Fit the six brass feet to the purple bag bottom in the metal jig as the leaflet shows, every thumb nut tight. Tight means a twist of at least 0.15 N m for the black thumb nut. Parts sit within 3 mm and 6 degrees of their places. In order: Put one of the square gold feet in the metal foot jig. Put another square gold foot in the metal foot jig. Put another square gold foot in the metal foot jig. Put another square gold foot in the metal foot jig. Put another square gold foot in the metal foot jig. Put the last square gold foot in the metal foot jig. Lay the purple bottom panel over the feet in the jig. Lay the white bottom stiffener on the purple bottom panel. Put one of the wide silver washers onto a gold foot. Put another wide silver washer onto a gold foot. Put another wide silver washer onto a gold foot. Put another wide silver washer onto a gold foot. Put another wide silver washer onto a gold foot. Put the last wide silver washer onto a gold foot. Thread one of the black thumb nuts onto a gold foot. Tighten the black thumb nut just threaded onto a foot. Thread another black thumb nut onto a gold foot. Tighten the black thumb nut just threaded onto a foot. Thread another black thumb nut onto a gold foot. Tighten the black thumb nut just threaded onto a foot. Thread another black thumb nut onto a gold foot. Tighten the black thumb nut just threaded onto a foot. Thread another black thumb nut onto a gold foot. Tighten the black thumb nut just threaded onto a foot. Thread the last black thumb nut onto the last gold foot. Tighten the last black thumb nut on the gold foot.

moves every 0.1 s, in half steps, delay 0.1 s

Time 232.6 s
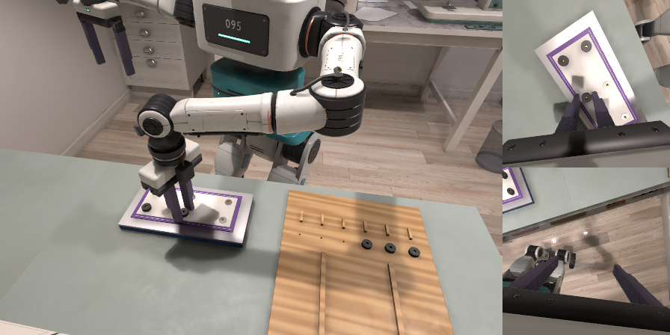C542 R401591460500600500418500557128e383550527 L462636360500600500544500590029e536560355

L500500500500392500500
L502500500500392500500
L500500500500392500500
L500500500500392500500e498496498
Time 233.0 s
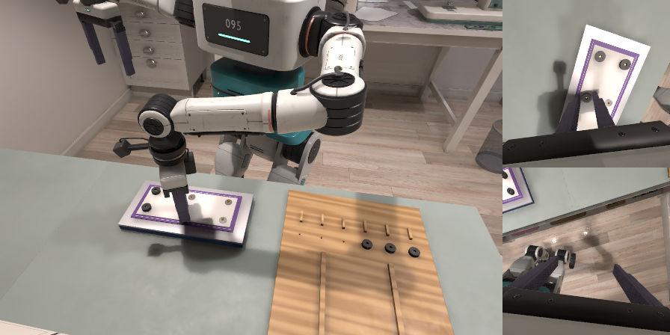C542 R401591460500600500418500557128e383550527 L462636360500600500463500593029e536560355

L500500500500392500500
L500500500500392500500
L500500500500390500500
L500500500500390500500
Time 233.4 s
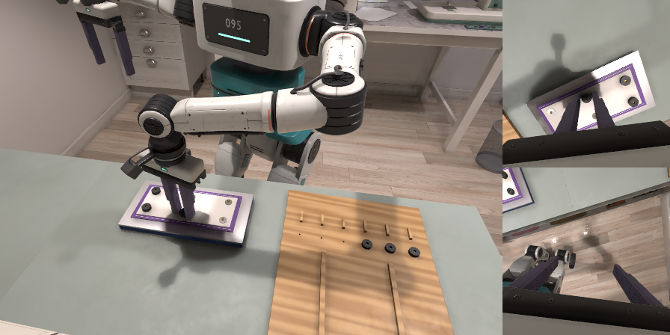C542 R401591460500600500418500557128e383550527 L462636360500600500403500525029e536559355

L500500500500392500500e498494500
L500500500500392498500
L500500500500392500500
L500502500500400500471
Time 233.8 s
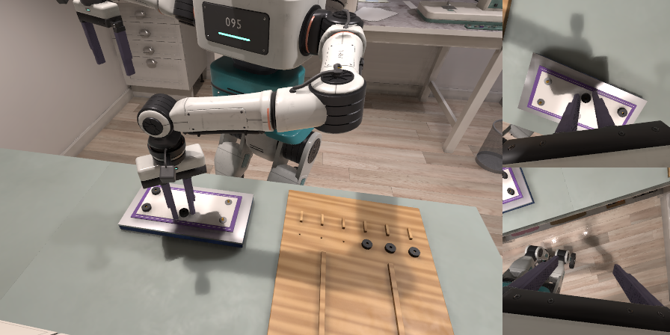C542 R401591460500600500418500557128e383550528 L462636360500600500417500445029e536559355

L500500500500438500500
L500500502500478500500
hold
hold
